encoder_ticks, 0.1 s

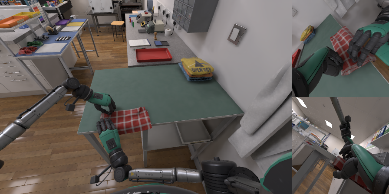R joints 22 9 -84 79 -89 -60 115, 401 155 891, 82 33 -47, 44 19 88, 66, tips 15 7 124, 21 87 125, 4 87 125, -13 88 121, -27 89 109. L joints 44 37 -48 80 87 -74 -67, 483 136 913, 0 -2 -100, 2 100 -2, 0, tips 16 -47 118, 21 -55 123, 4 -58 123, -13 -59 122, -27 -62 109. Torso joints 364. Base. Head -8 45. Camera 92 -12 1422, 68 -10 -73, -14 -99 0
2300,2150,1088,2941,1040,1364,3356,66,15,7,124,21,87,125,4,87,125,-13,88,121,-27,89,109,2548,2468,1504,2953,3043,1205,1280,0,16,-47,118,21,-55,123,4,-58,123,-13,-59,122,-27,-62,109,364,0,0,2048,1957,2560

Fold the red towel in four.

2300,2151,1088,2941,1040,1365,3357,66,15,6,124,21,87,125,4,87,125,-13,88,121,-27,90,109,2549,2462,1501,2950,3040,1207,1282,0,18,-54,116,20,-49,121,4,-56,123,-13,-56,122,-27,-59,109,364,0,0,2048,1957,2560
